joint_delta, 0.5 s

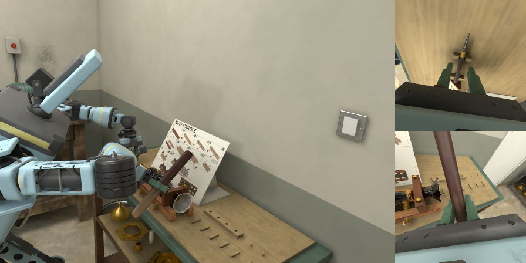R joints 135 35 -109 133 37 -101 -98, 528 -173 962, 83 -24 -50, 2 -89 46, 22. L joints 108 76 -85 99 96 -74 -50, 489 428 822, 9 -23 -97, 94 33 0, 34. Torso joints 352. Base. Camera 319 -1109 1487, 31 90 -30, 95 -30 7

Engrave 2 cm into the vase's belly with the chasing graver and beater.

R500500500501499500500478 L550423486528364319625500 B500500500
